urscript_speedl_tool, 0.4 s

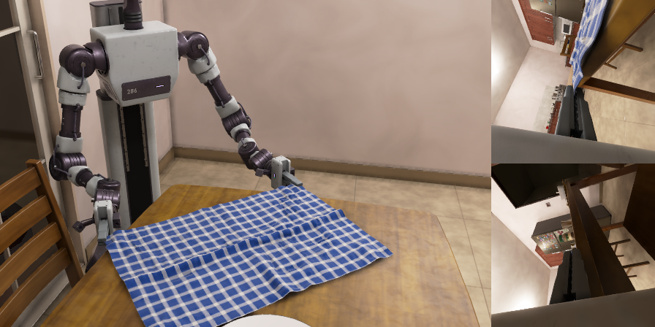R -384 809 1149, 18 0 -98, 0 100 0, 2. L 178 809 1457, 53 -1 -85, 0 100 -1, 2. Camera 813, 0 44 90, 100 0 0

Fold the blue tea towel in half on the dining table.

speedl(in_tool([-0.001, 0.000, 0.000, 0.00, 0.00, 0.00]), a=5) # right
rq_move(255) # right
speedl(in_tool([-0.002, 0.002, 0.001, -0.02, 0.00, 0.00]), a=5) # left
rq_move(254) # left
